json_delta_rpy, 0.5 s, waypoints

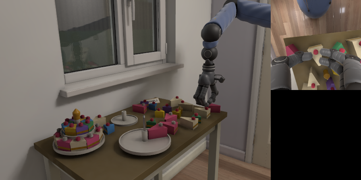R 496 -343 68, 1 0 -100, 64 77 1, 19, tips 0 -21 159, 15 20 160, -15 20 160. Base. Camera 595 790 441, 23 -94 -25, -97 -23 -4

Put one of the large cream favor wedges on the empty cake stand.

{"arm": {"position": {"x": -0.9, "y": -1.5, "z": -16.1}, "grip": 0.11, "thumb": {"thumb_x": 0.0, "thumb_y": 2.4, "thumb_z": 0.0}, "index": {"index_x": 0.0, "index_y": -1.9, "index_z": 0.0}, "middle": {"middle_x": 0.0, "middle_y": -1.9, "middle_z": 0.0}}}
